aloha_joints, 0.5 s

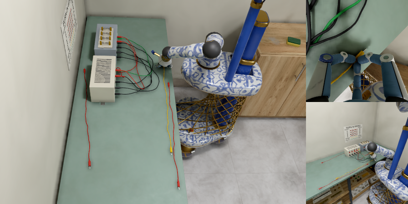R joints -83 59 -69 138 45 33 125, 353 -8 10, 5 -52 -85, -81 -52 27, 7, tips 0 -13 131, 9 5 130, -9 6 130. Torso joints 488. Base. Camera 438 1528 1397, -2 -65 -76, -100 -6 7
[-1.447, 1.026, -1.201, 2.403, 0.788, 0.580, 2.180, 0.05, 0.000, -0.013, 0.131, 0.009, 0.005, 0.130, -0.009, 0.006, 0.130, 0.488, 0.000, 0.000, 0.000]

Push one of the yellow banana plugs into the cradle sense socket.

[-1.582, 0.992, -1.399, 2.385, 0.656, 0.738, 2.227, 0.02, 0.000, -0.011, 0.130, 0.008, 0.004, 0.130, -0.007, 0.004, 0.130, 0.488, 0.000, 0.000, 0.000]
